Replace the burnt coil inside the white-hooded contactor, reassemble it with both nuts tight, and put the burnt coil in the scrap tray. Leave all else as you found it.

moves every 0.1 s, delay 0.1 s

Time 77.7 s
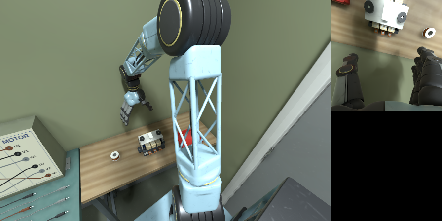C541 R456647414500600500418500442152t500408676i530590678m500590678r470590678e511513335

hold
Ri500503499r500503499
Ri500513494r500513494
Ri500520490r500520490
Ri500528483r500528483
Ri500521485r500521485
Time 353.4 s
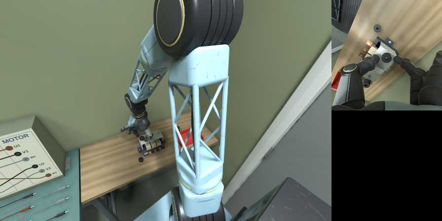C541 R464666385498600501411498545038t500468675i530625656m500529678r470624657e510509324

R500499500500454500500
R500499500500453500500
R500499500500452500500e513502508
R500500500500452500500
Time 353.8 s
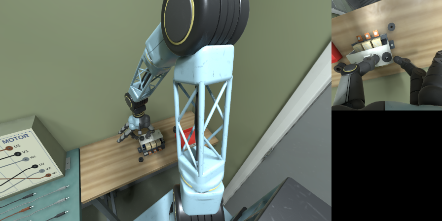C541 R464665385498600500402498481038t500468675i530625657m500529678r470625657e514510326

R500501500500452500500
R500500501501451500500
R500500500501450500500
R500502500500449500500
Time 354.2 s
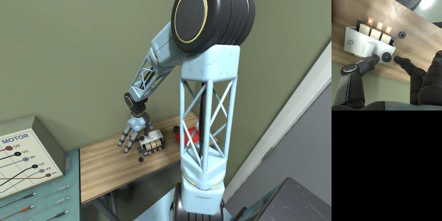C541 R464665385499600499436499423038t500468675i530625657m500529678r470625657e519511329

R500503500500448500500
R500503500500446500500
R500502499501446500500
R499502500501446500500e520509518
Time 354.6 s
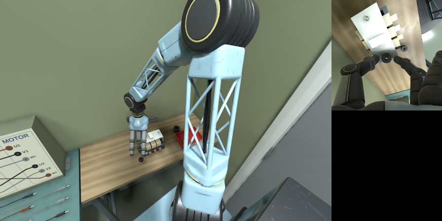C541 R464666385500600498504498400038t500468675i530625657m500529678r470625657e524513335

R499501500500450500500
R500500500500458500500
R500500500500470500500e519509514
R500501499500481500500e517509514
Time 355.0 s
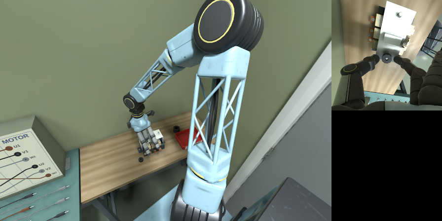C541 R463666385501600499564499423038t500468675i530625657m500529678r470625657e532516341

R500501500500490500500e513507510
hold
hold
hold
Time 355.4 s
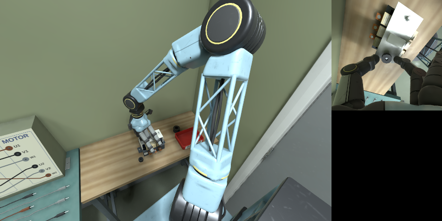C541 R463667385501600499574499432038t500468675i530625657m500529678r470625657e537519345

hold
Rt500502501m500496500e503502503
Rt500506501m500495500e506504506
Rm500495500e507505507
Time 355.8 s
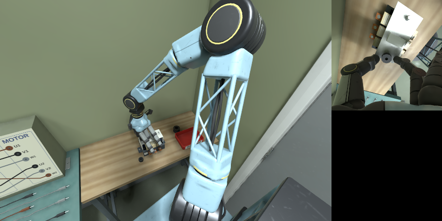C541 R464667385501600499573499432036t500469676i530625657m500528678r470625657e538519345

R500500500500501500500t500505500m500495500e507505506
Rt500501500m500499500e504503504
R500500500500503499500t500511497i500498502m500485495r500497503
R500500500500514500500t500522491i500495504m500468485r500493506
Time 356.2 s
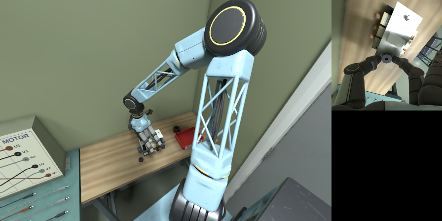C541 R463667385501600499573498431027t500473676i530625657m500523678r470625657e540521348

R500500500500528500500t500532485i500491507m500455474r500493506
R500499500500541500500t500528487i500492506m500458477r500492506
R500499500500550500500t500527488i500492506m500461480r500492506
R500499500500555500500t500525489i500492505m500463481r500492506
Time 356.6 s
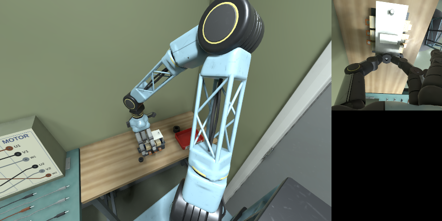C541 R463667385501600498538498407021t500477675i530616664m500521677r470616664e535518344

R500499500500556500500i500492505m500464482r500492505
R501499500500555500500t500524490i500492505m500465483r500492505
R501499500500553500500i500492505r500492505
R501499500500552500500i500492505r500492505
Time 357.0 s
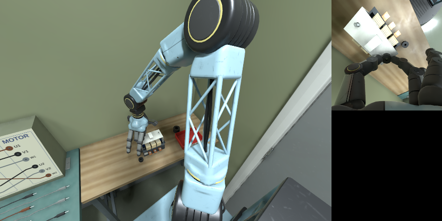C541 R464667385499600499462498407021t500476675i530606670m500521677r470607670e526514337

R501499500500551500500t500523490i500491504r500492504
R500499500500551500500
R500499500500550500500t500522491i500495502m500466484
R501499500500550500500r500496501
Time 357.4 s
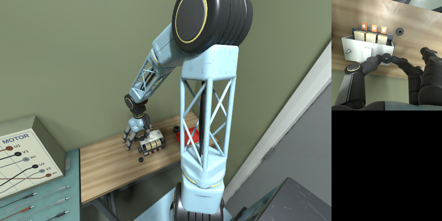C541 R464667385499600499411498455021t500477675i530596675m500521677r470598675e519512332

R500499500500549500500
R500499500500549500500
R500499500500548500500
R500499499500547500500e493499493
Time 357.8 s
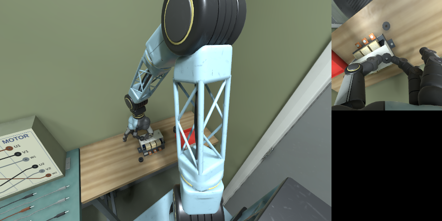C541 R463667385498600501403498522021t500476675i530595676m500521677r470594676e514510328

R500499500500547500500m500467484
R500499500500546500500t500522491m500467485
R500499500500546500500t500521491
R500499500500546501500
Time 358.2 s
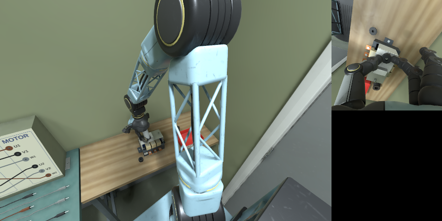C541 R464667385499600501436498577021t500476675i530595676m500521677r470594676e510510325

R500499500500547501500
R500499500500547500500
R499499500500547500500
R499499500500546500500m500468485
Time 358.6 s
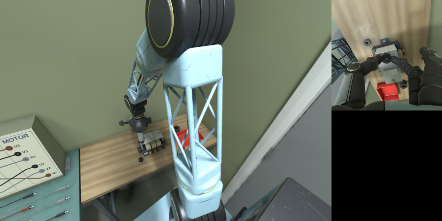C541 R464667385500600502496498600021t500476675i530595676m500521677r470594676e507509323

R500499500500543500500
R500499500500537500500
R500499500500528500500
R500499500500518500500
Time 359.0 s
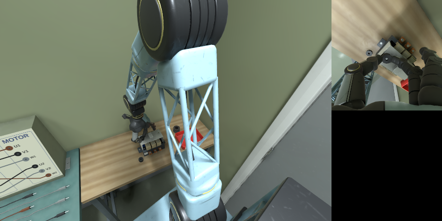C541 R464667385501600502550498586021t500476675i530595676m500521677r470594676e503509321

R500499501500510500500
hold
hold
Rt500519493m500470487
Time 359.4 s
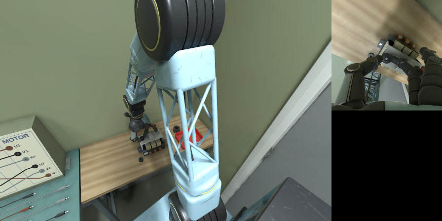C541 R464667385501600502561498579022t500476676i530595676m500521678r470594676e502509321

Rt500509497m500485495
Rt500500499m500499500
R500499500500499500500t500499500m500501500
R500499500500498500500
R500499500500494500500m500501500
R500499500500488500500t500499500i500504498m500502500r500504498
R500499500500475500500t500495500i500507497m500506500r500507497
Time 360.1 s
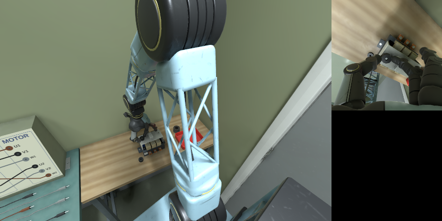C541 R464667385501600502557498582026t500474676i530595676m500523678r470594676e503509321

R500499500500462500500t500493500i500517490r500515492
R500500500500455500500t500495500i500520488r500521488
R500500500500454500500t500498500i500519488r500519488e511500506
R501500500500454500500i500513491m500501500r500514490
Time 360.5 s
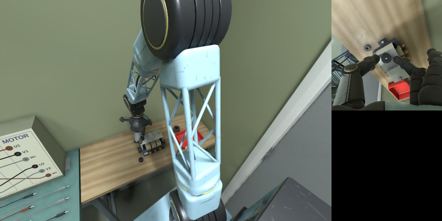C541 R463667385500600502508498600037t500468676i530614665m500529678r470613666e505509322

R501500500500454500500i500507494r500508493
R500500499500455499500
R500500500500455499500i500502498
R500498500500454500500i500503497r500502499
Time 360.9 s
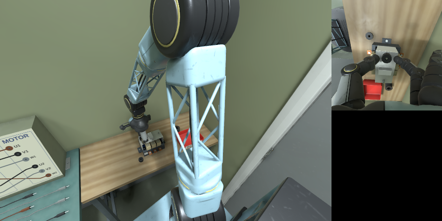C541 R464667385499600502447498585038t500468676i530620661m500529678r470623658e509509324

R501498501500454500500
R500497500500454500500i500505496
R500497500500455500500
R500498500500454500500
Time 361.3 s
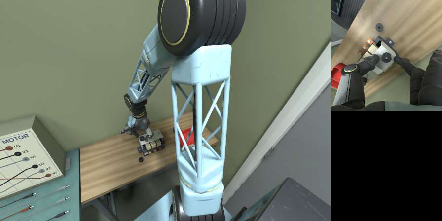C541 R464666385498600501407498536038t500468676i530622659m500529678r470625657e512509325

R501499500500453500500i500501499
R500500500500453499500e513503510
R500500500500452500500
R500500500500451500500
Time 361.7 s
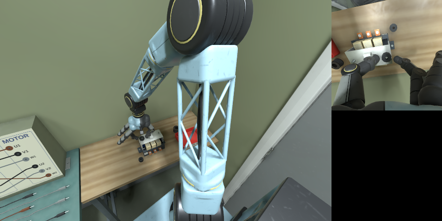C541 R464665385499600500404499472038t500468676i530625657m500529678r470625657e516510328

R500500501500450500500
R500501500500449500500
R500502500500448500500
R500503500500446500500
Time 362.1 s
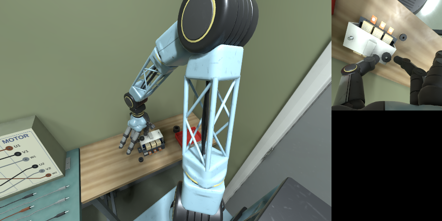C541 R464666385499600498446498416038t500468676i530625657m500529678r470625657e522512332

R499503500501446500500
R500502501501446500500
R501501500500450500500
R500501500500458500500
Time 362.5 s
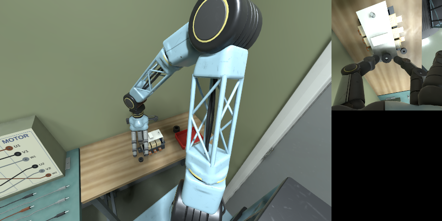C541 R464666385500600499518499402038t500468676i530625657m500529678r470625657e529515338

R500501500500469500500
R500501499500480500500e511506510
R500501500500489500500
R500501500
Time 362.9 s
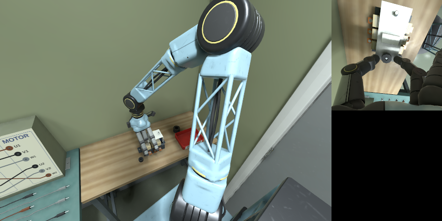C541 R464667385501600499555498417038t500468676i530625657m500529678r470625657e535518343

R500501500500499500500
hold
R500500500
Rt500501500m500499500
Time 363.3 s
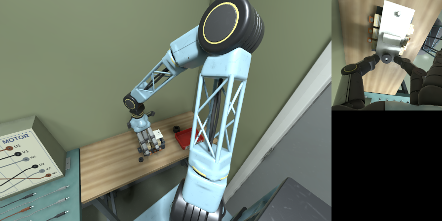C541 R464667385501600499557498418038t500468676i530625657m500529678r470625657e535519344

Rt500505500m500495500
hold
R500500500500501500500t500505500m500495500
Rt500505500m500495500
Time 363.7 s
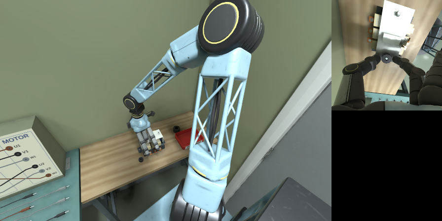C541 R463667385501600499557498418030t500472676i530625657m500525678r470625657e535518344

R500499500t500502500m500499500
R500499500500502500500t500513496i500497502m500480493r500498502
R501500500500513500500t500526488i500494505m500461479r500494505
R500500500500526500500t500534483i500493506m500451470r500492506
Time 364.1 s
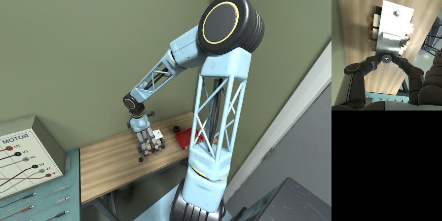C541 R463667385501600499555498416025t500474676i530622659m500522678r470624658e535518344

R500499500500540500500t500531485i500492506m500455474r500492506
R501499500500550500500t500531485i500492506r500492506
R501499500500554500500i500492506r500492505
R501499500500554500500t500530486i500492505m500456476r500492505
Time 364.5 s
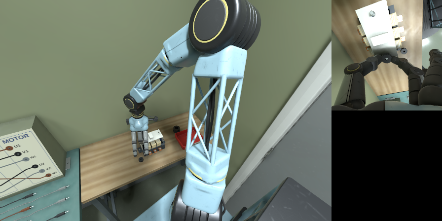C541 R463667385500600498500498400022t500476675i530613666m500521677r470614666e529515340

R502499500500553500500i500492505r500492505
R502499500500553500500i500492505r500492505
R502499499500553500500i500492505m500457476r500492505
R501499499500552500500i500493504r500491504
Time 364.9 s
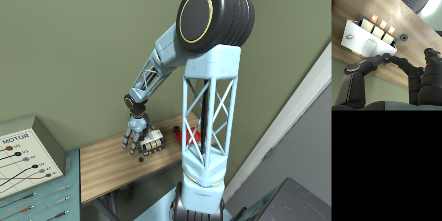C541 R463667385499600499433498426022t500476675i530604672m500521677r470604672e522512334

R501499499499550500500
R501499499499549500500t500529487m500457477r500495502
R501499499500549500500
R500499498500549500500
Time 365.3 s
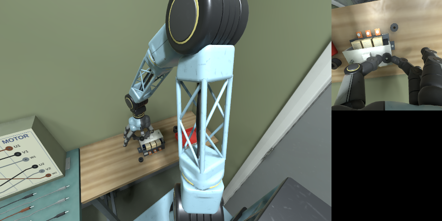C541 R464667385498600500401498486022t500476675i530599675m500521677r470596675e516511330

R500499498500548500500
R500499499500548500500t500528487i500498500m500458478
R500499499500548500500m500459478e493499493
R499499499500548500500i500498501
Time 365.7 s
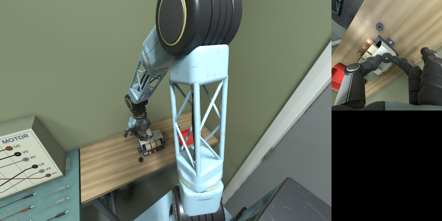C541 R464667385499600501413498550022t500476675i530597675m500521677r470595676e511510326

R499499499500547500500i500498501
R499499499500547500500
R499499499500546500500
R499499500500546500500
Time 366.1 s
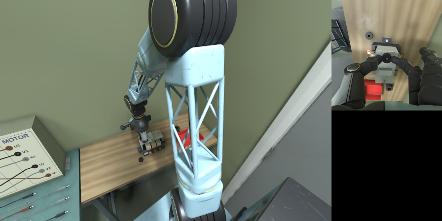C541 R464667385500600502462498593022t500476675i530595676m500521677r470595676e508509324

R499499500500546500500
R499499500500546501500
R499499500500544501500
R499499501500539500500
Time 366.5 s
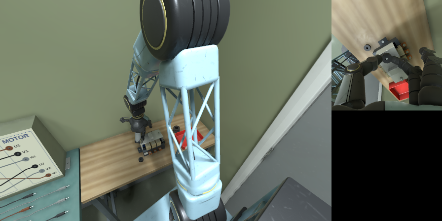C541 R464667385500600502524498597022t500476675i530595676m500521677r470595676e504509322

R498499501500531500500
R499498501500520500500
R499498501500511500500
R499499501500505500500
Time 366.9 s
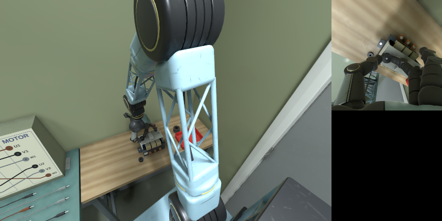C541 R464667384501600501559498581022t500476675i530595676m500521677r470595676e502509321

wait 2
Rt500523491m500466484
Rt500509497m500486495
R499499501500499500500t500499500m500499500
R499499501500498500500m500501500
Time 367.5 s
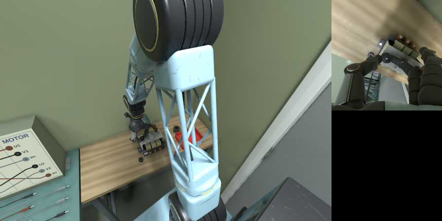C541 R464667385502600501561498579022t500476675i530595676m500521677r470595676e502509321

R499498501500494500500
R500497501500488500500t500500499
R500497500500474500500t500498499m500501499
R500498500500461500500t500495500i500509496m500505500r500509496
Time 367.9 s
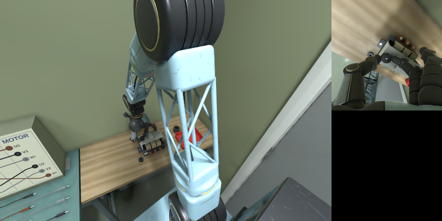C541 R464667385502600502554498584027t500473675i530595676m500524678r470595676e502509321

R500500500500454500500t500494500i500517491m500507500r500519490
R501501500500454500500t500497501i500520488m500505501r500520488e511500506
R501501499500455500500i500519487r500516489
R501500500500455500500i500513490r500512491
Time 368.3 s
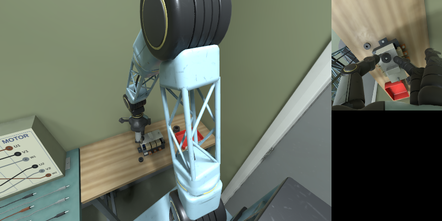C541 R463666385500600502499498600037t500469675i530609669m500529678r470611668e505509322

R500499500500455500500i500508493r500509493
R500499500500455500500i500504497
R500499500500455500500i500503497r500502498
R500498500500455500500i500505496
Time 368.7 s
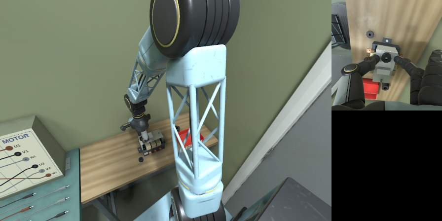C541 R464666385499600502441498580038t500469676i530620661m500530678r470624658e509509323

R500497500500454499500
R501497500500453499500r500503497
R500498500500453500500
R500499500500453500500
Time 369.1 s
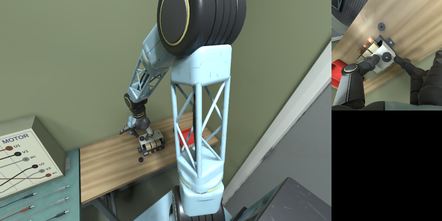C541 R464665385499600501404499528038t500469676i530624657m500530678r470622659e512509325

R500500500500452500500
R500500500500451500500e513503511
R500501500500451500500
R500500501500451500500
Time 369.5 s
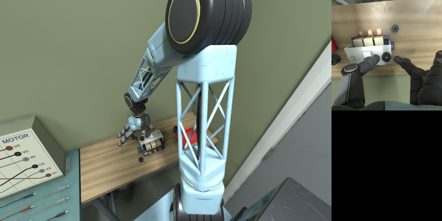C541 R464665385498600500407498462038t500469676i530625657m500530678r470622659e517510328

R499501500500451500500
R500502500500450500500
R501503500500448500500
R500503500500447500500
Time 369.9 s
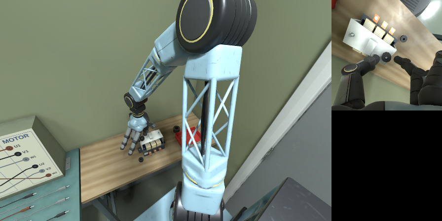C541 R464666385499600498453498412038t500469676i530625657m500530678r470622659e522512333

R499503500500446500500
R500501500501446500500e521510517
R500500500501450500500
R500501500500458500500
